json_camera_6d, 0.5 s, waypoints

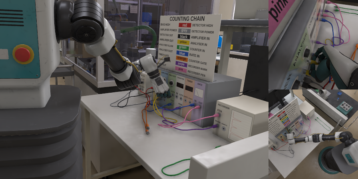R 177 34 1292, 24 62 75, 40 64 -66, 2, tips 17 34 105, 20 57 108, 7 45 63, -10 43 56, -22 42 51. Base. Camera 1266, 3 -96 -27
{"arm": {"position": [0.177, 0.034, 1.292], "rotation": [0.883, -0.458, 0.097, 0.403, 0.636, -0.658], "gripper": 0.002, "thumb": [0.017, 0.034, 0.105], "index": [0.020, 0.057, 0.108], "middle": [0.007, 0.045, 0.063], "ring": [-0.010, 0.043, 0.056], "little": [-0.022, 0.042, 0.051]}, "base": [0.000, 0.000, 0.000]}

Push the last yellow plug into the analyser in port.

{"arm": {"position": [0.184, 0.031, 1.296], "rotation": [0.883, -0.460, 0.097, 0.404, 0.637, -0.656], "gripper": 0.000, "thumb": [0.020, 0.054, 0.094], "index": [0.023, 0.037, 0.094], "middle": [0.007, 0.045, 0.063], "ring": [-0.010, 0.043, 0.056], "little": [-0.021, 0.041, 0.051]}, "base": [0.000, 0.000, 0.000]}
